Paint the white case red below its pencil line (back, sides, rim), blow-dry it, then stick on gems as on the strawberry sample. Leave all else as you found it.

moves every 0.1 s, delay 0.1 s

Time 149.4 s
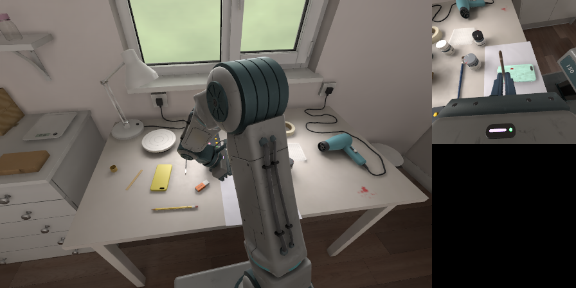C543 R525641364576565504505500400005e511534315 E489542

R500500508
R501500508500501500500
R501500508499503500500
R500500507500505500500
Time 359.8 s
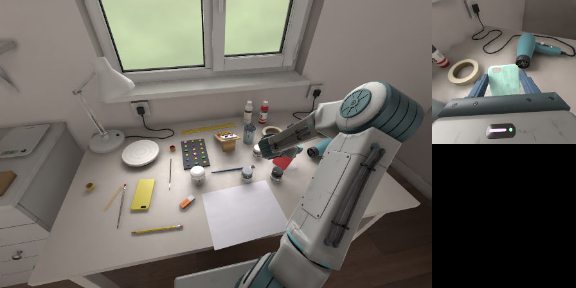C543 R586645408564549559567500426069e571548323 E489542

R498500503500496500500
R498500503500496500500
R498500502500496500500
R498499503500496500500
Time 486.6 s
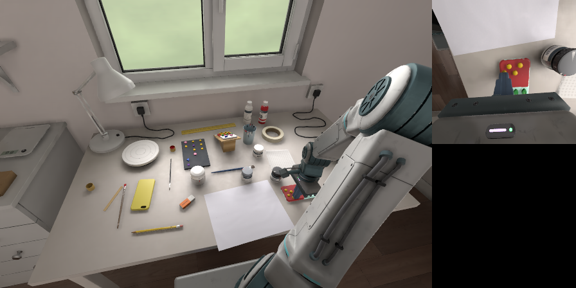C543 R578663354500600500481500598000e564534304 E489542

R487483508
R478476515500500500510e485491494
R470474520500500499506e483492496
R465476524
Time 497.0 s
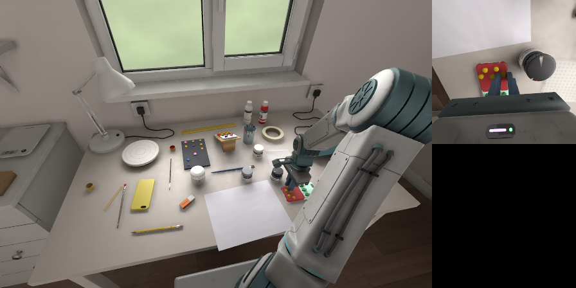C543 R575665366500600500481500598014e566538311 E489542

R501499500
R501497500
R500494500
R500493500
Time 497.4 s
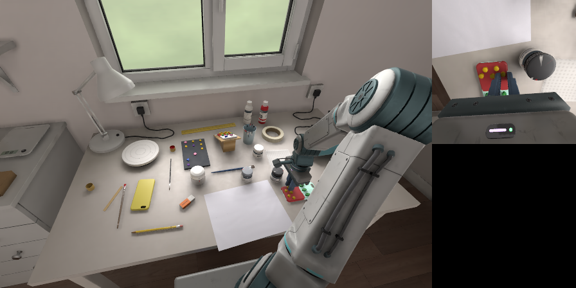C543 R575664366500600500481500598014e565538311 E489542

hold
hold
hold
R500500500500500500494
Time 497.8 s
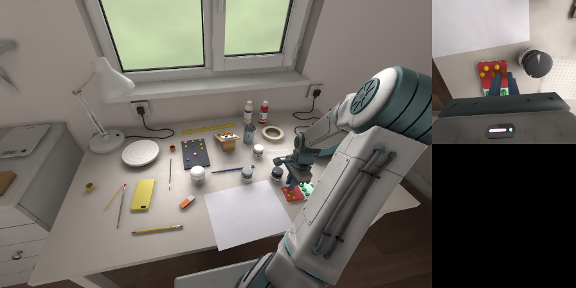C543 R575663366500600501481499598014e565537310 E489542

hold
hold
hold
R500501500500500500494
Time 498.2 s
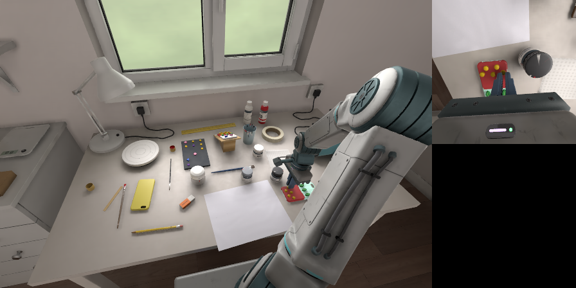C543 R575663366500600501481499598006e565537310 E489542

R500503500
R500504500
R500504500
hold
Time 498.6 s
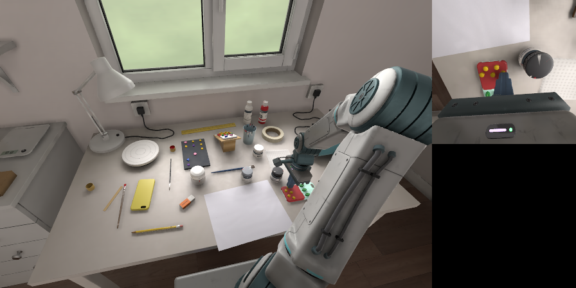C543 R575663366500600501481499598000e565537310 E489542

hold
R499498500
R498490501
R493475504
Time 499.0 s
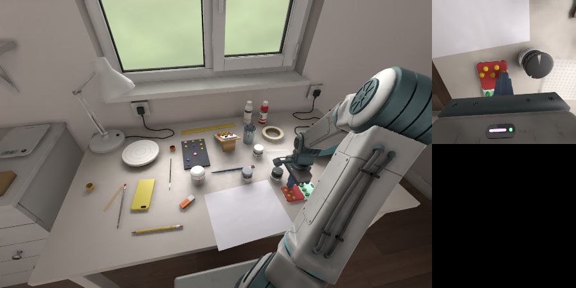C543 R575663366500600501481499598000e565537310 E489542

R487464508500500500510
R477466515500500500506
R469474521500500500507e486495500
R462483525e489499508
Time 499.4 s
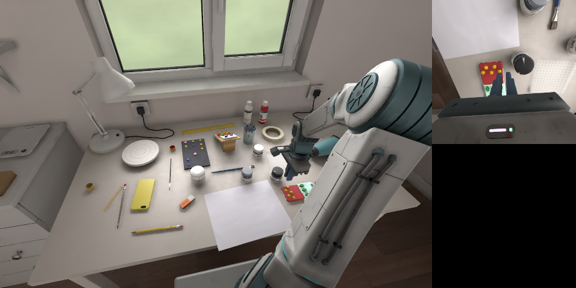C543 R570651370500600501482499598002e559533306 E489542

R458488526500500500504
R456491528
R456491528500500500503
R457491528
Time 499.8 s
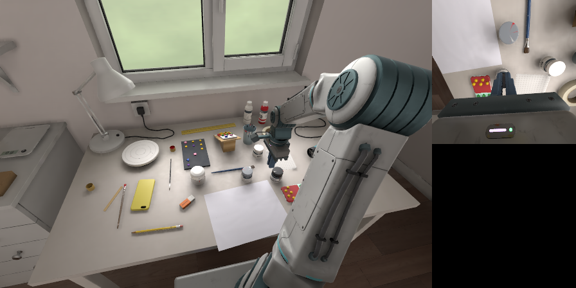C543 R553645380500600501481500598006e553533310 E489542

R457491528
R457491528
R457491528500500500504
R457491528e488513522
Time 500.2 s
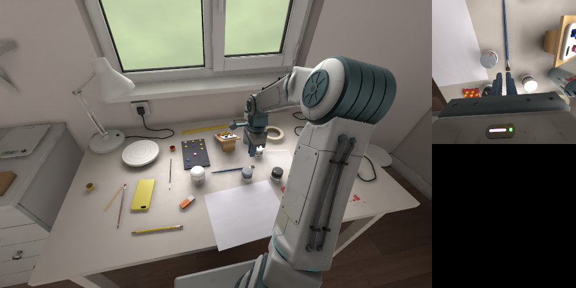C543 R534641392500600500481500598008e547536319 E489542

R457491528e488514523
R457493528
R456496528500500500504
R457502527
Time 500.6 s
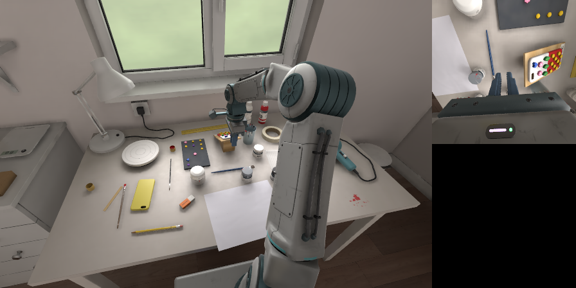C543 R516638404501600500482500598012e541542328 E489542

R459507526
R464519523
R468530521
R470537519
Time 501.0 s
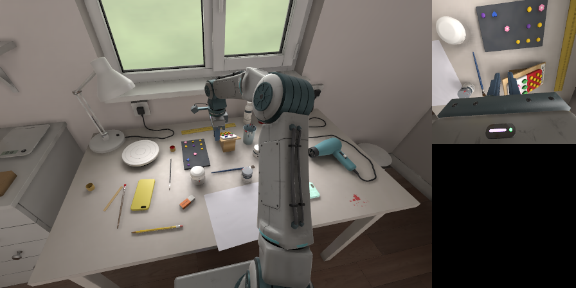C543 R499641415501600500482500598016e532551340 E489542

R472538518501500501503e484532525
R478531514e488527519
R486521510e491519512
R493509505e495509506
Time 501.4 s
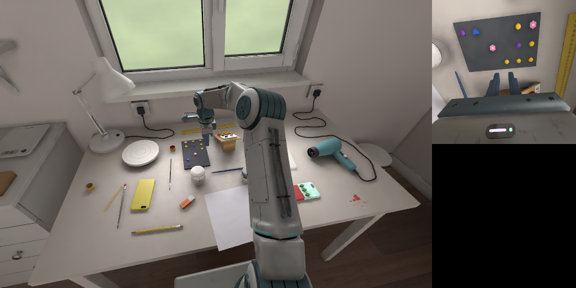C543 R488656422500600500482500598019e525564350 E489542

hold
R501500500500500500500
hold
hold
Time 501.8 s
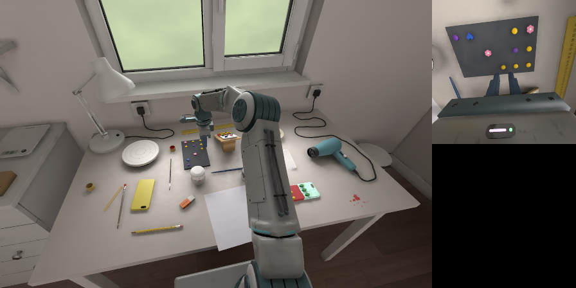C543 R486658423500600500482500598019e524566351 E489542

hold
R498504499
R496508499
R495513499
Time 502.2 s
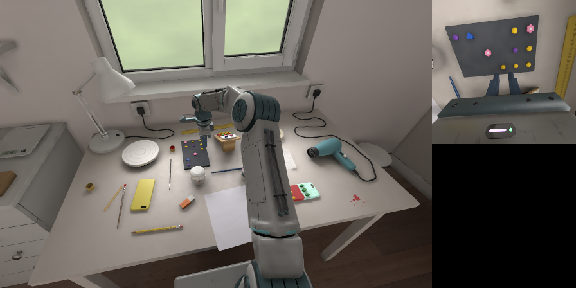C543 R486659423500600500482500598019e524566351 E489542

R496514499
R497512499
R499507500
R500503500
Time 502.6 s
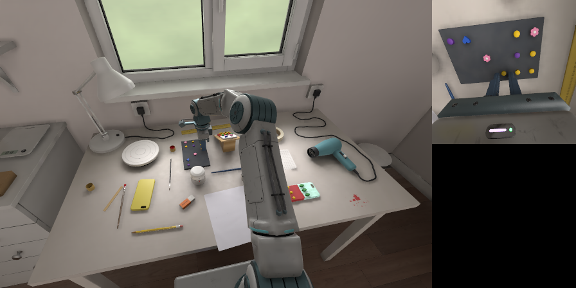C543 R484664423500600500482500598019e523569353 E489542

hold
hold
R500500500500500500491
hold
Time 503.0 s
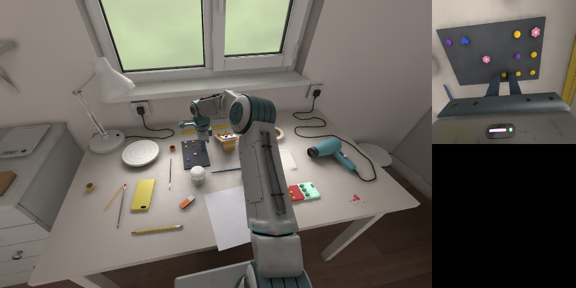C543 R484665423500600500482500598019e523569353 E489542

hold
hold
hold
R500499500500500500497
